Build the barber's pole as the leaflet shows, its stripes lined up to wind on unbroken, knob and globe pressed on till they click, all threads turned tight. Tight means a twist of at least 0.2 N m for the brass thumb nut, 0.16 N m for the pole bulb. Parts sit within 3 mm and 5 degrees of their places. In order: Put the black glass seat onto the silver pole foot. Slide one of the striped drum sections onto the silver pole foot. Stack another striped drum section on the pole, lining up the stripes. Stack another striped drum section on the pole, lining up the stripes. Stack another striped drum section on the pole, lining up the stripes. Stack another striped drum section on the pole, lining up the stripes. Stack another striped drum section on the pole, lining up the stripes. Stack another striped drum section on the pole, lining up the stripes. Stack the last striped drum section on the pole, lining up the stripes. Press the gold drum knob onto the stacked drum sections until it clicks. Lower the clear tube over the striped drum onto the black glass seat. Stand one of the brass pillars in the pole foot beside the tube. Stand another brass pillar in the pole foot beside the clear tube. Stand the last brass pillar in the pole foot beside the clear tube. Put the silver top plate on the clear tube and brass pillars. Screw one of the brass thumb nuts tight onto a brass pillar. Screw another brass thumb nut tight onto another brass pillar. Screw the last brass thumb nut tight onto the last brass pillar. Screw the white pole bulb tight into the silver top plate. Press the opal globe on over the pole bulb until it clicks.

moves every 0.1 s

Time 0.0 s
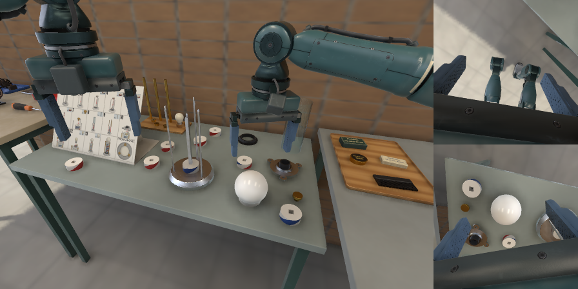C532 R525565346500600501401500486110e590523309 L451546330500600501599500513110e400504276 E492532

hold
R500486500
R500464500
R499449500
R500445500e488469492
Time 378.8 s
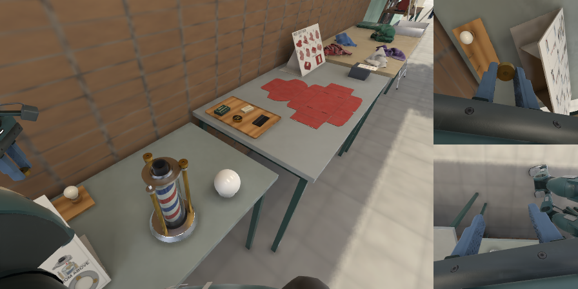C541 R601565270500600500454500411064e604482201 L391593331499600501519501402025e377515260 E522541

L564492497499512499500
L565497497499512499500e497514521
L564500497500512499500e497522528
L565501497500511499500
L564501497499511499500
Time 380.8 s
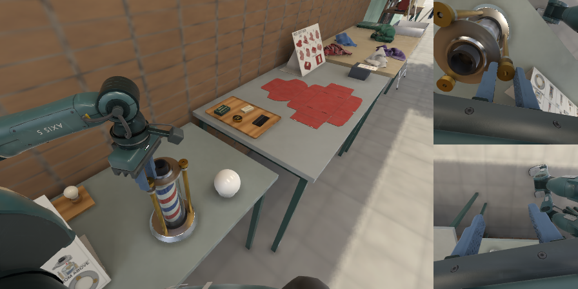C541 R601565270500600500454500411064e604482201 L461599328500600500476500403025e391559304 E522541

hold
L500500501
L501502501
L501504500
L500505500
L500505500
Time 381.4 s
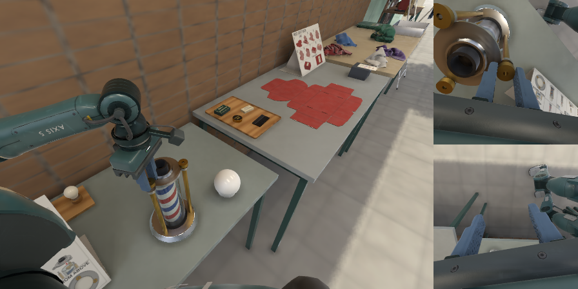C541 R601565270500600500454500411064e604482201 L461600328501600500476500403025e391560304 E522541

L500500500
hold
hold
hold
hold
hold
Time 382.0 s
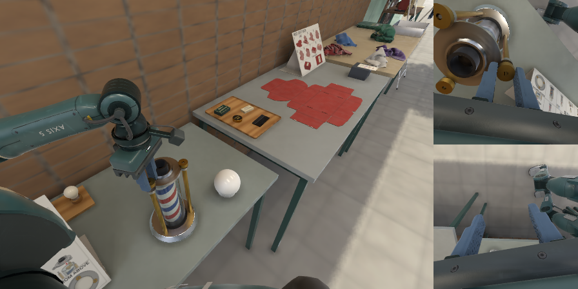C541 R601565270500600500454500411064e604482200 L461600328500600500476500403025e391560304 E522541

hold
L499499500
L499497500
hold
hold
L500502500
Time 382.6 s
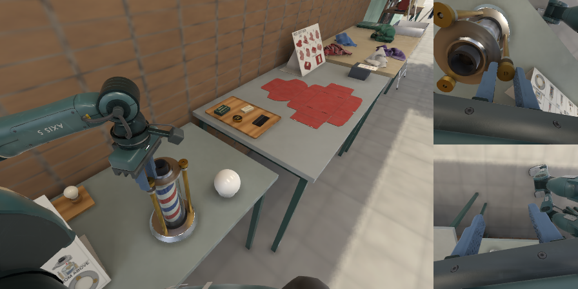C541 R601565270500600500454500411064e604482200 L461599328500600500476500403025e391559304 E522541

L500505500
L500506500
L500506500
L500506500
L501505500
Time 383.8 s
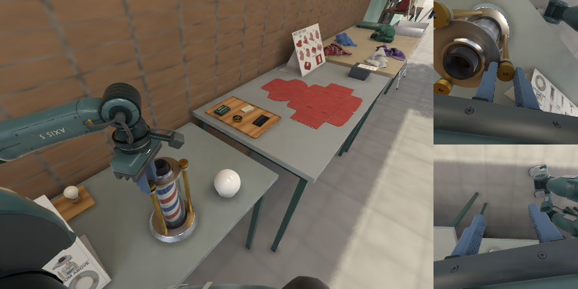C541 R601565270500600500454500411064e604482201 L461602328500600500476500403025e391560303 E522541

L501500500500521500500
L500500500500544500500
L500500500500556499500
L500500500500559499500
L500500500500559499500
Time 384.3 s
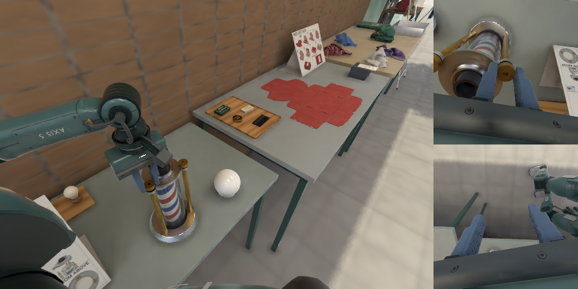C541 R601565270500600500454500411064e604482201 L461602328500600500417500444025e391559303 E522541

L500500500501558499500
L500500500501559499500
L500500500501559499500
L501500500500559499500
L501500500500559499500
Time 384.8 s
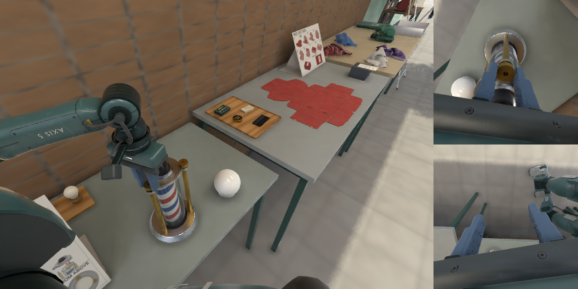C541 R601565270500600500454500411064e604482201 L461602328500600500411500546025e391559303 E522541

L501500500500559499500
L501500500500559499500
L501500500500559499500
L501500500500558499500
L501500500500559499500
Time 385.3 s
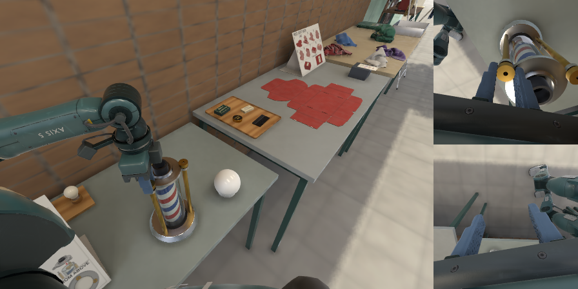C541 R601565270500600500454500411064e604482201 L461602328500600500497500600025e391558303 E522541

L501500500500559499500
L501500500500559499500
L501500500500559499500
L501500500500559499500
L501500500500559499500
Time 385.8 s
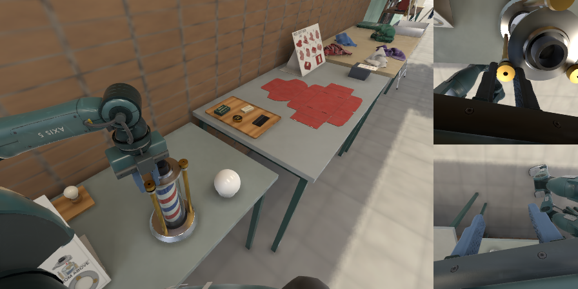C541 R601565270500600500454500411064e604482201 L461602328500600500587500550025e391558304 E522541

L501500500500559499500
L501500500500558499500
L500500500500558499500e499495500
L500500500500559499500
L500500500500559499500
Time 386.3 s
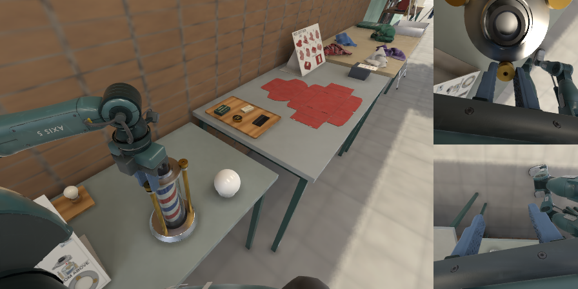C541 R601565270500600500454500411064e604482201 L461602328500600500585500448025e390556304 E522541

L500500500500556499500
L500500500500537499500
L500500500500515500500
L500500500500503500500
hold
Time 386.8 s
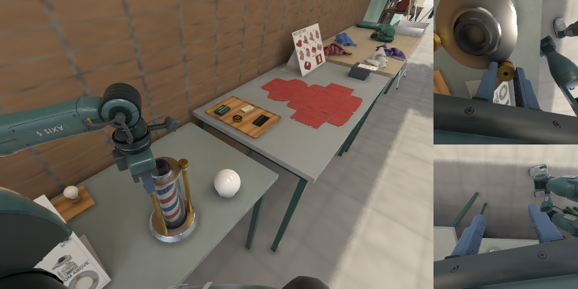C541 R601564270500600500454500411064e604482200 L461602328500600500545500411025e390556304 E522541

L500500500500500500507
hold
hold
hold
L500500500500497500500
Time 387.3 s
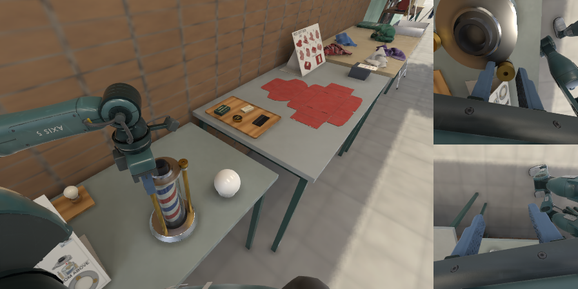C541 R601564270500600500454500411064e604482200 L461602328500600500545500411032e390556304 E522541

L500499500500478500500
L500498500500456500500
L500498500500445500500
L500499500499443500500
L500500500499442501500
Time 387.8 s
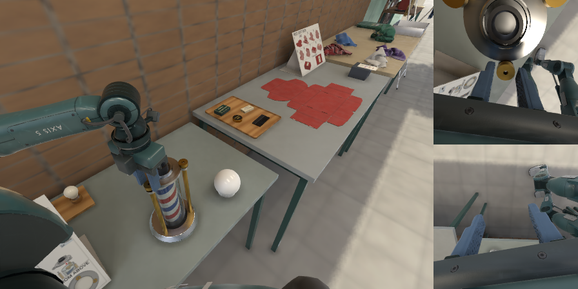C541 R601564270500600500454500411064e604482200 L461601328500600500593500464032e390557304 E522541

L500500500500442501500
L500500500500442501500
L500500499500442500500
L500501500500442500500
L500500500500441500500
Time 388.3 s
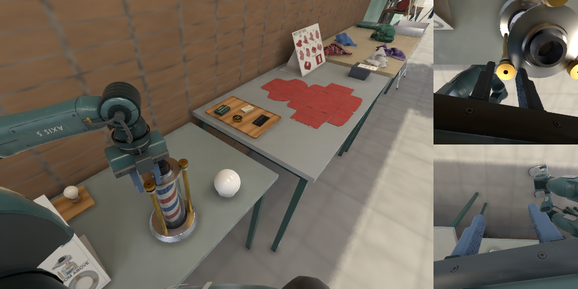C541 R601564270500600500454500411064e604482200 L461601328500600500577500564032e390558304 E522541

L500500500500441501500
L500500500500442501500e500498501
L500500500500442500500
L500500500500442500500
L500500500499442500500
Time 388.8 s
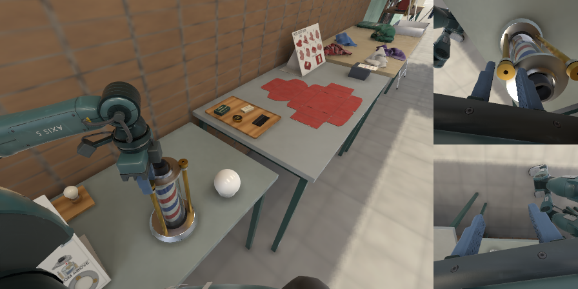C541 R601564270500600500454500411064e604482200 L461601328500600500482500598032e390557304 E522541

L500500500500441501500
L500500500500442501500
L500500500500442500500
L500500500500441500500
L500500500500442501500
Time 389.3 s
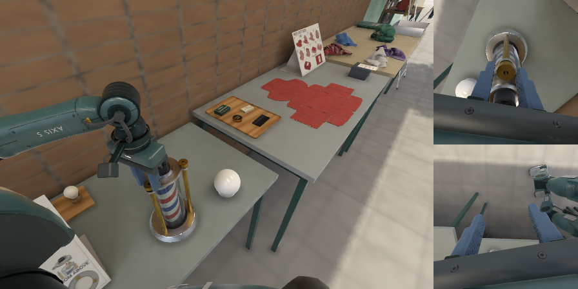C541 R601564270500600500454500411064e604482200 L461601328500600500405500531032e390558303 E522541

L500500500500442501500
L500500500500442500500
L500500500500441500500
L500500500500441500500
L501500500500442501500
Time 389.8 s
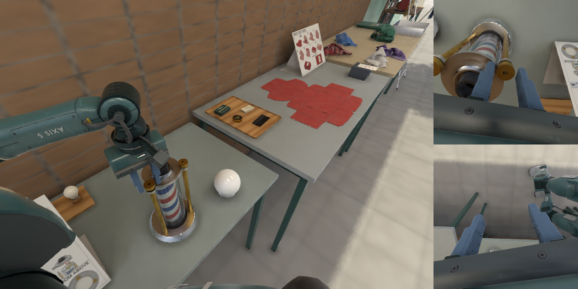C541 R601564270500600500454500411064e604482200 L461601328500600500427500432032e391559303 E522541

L500500500499442501500
L500500500499444500500
L500500500500448500500
L500501500500462500500
L500503500500482500491e502505499
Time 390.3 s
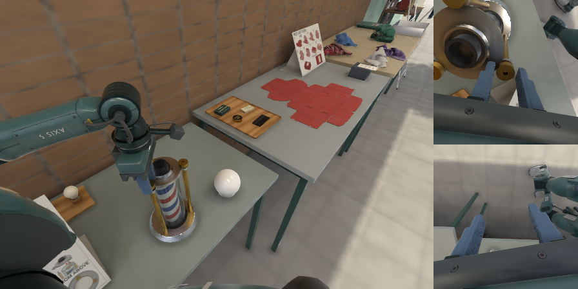C541 R601564270500600500454500411064e604482200 L461601328500600500510500400032e391560303 E522541

L500503500
L500502500
hold
hold
L500501500500516500500
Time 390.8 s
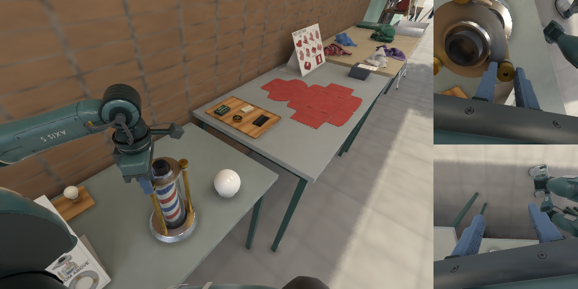C541 R601565270500600500454500411064e604482201 L461602328500600500512500401025e391562303 E522541

L500501500500539500500
L500501500500555500500
L500501500500560500500
L500501500500561499500
L500501500500562499500
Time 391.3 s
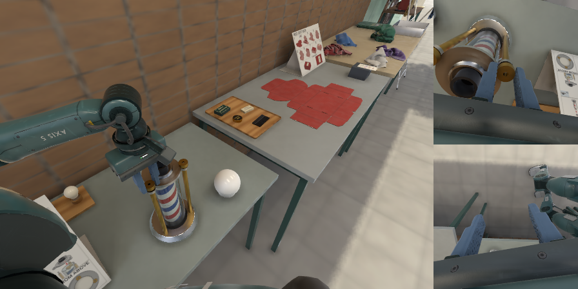C541 R601565270500600500454500411064e604482201 L461602328500600500423500436025e391561303 E522541

L500501500500561499500
L500501500501561500500
L500501501501561499500
L500501501500561499500
L500501500500560499500
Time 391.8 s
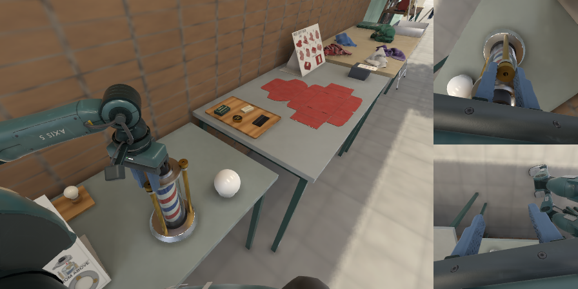C541 R601565270500600500454500411064e604482201 L461602328500600500408500540025e391560303 E522541

L501501500500560500500
L501501500500561500500
L501501500500561499500
L501501500500560499500
L501501500500561499500
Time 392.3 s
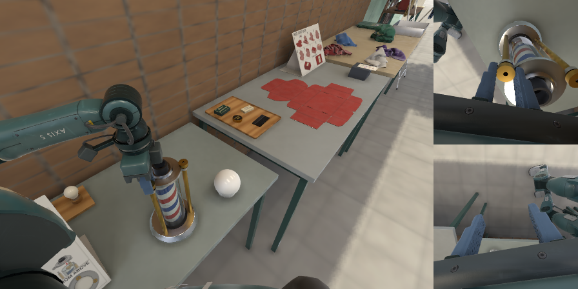C541 R601565270500600500454500411064e604482201 L461602328499600500494500600025e391559303 E522541

L501501500500561499500
L501501500500561499500
L501501500500561499500
L500501500500560499500
L500501500500560499500
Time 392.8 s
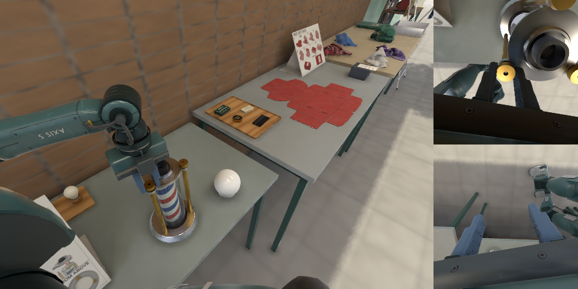C541 R601565270500600500454500411064e604482201 L461602328500600500587500550025e390559303 E522541

L500501500500561500500
L500501500500560500500
L500501500500561499500
L500501500500561499500
L501501500500560499500
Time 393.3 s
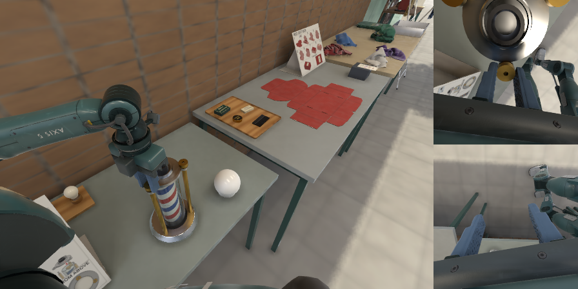C541 R601565270500600500454500411064e604482201 L461602328500600500584500445025e390558303 E522541

L501501500500545500500
L501501500500522500500
hold
hold
L500500500500500500500
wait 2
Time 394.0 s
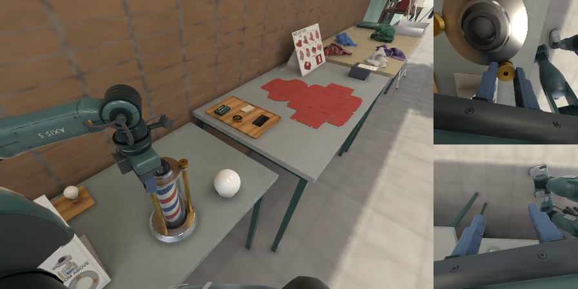C541 R601565270500600500454500411064e604482201 L461602328500600500563500423025e391558303 E522541

hold
hold
L500500500500500500507
hold
hold
hold
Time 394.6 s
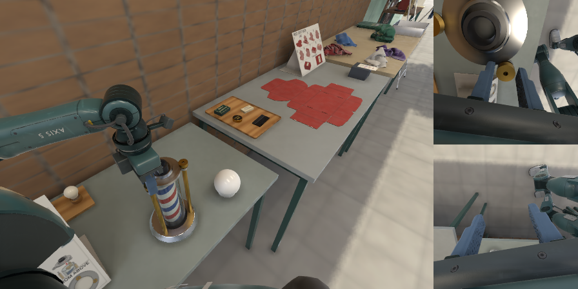C541 R601565270500600500454500411064e604482201 L461602328500600500563500423032e390558303 E522541

L500499500500488500500
L501498500500465500500
L501498500500447500500
L500499500500441500500
L500500500500440500500
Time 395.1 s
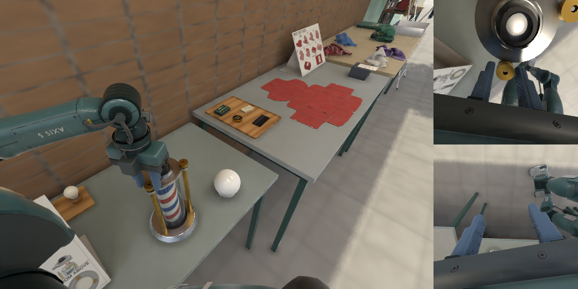C541 R601565270500600500454500411064e604482201 L461602328500600500599500488032e391558303 E522541

L500500500500439501500
L500500500500439501500
L500500500500439500500
L500500500500440500500
L500500500500439500500
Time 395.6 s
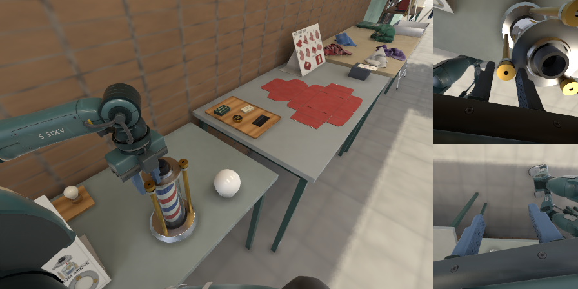C541 R601565270500600500454500411064e604482201 L461602328500600500555500583032e391559303 E522541

L500500500500440500500
L500500500500440500500
L500500500499440501500
L500500500499439501500
L500500500500439500500
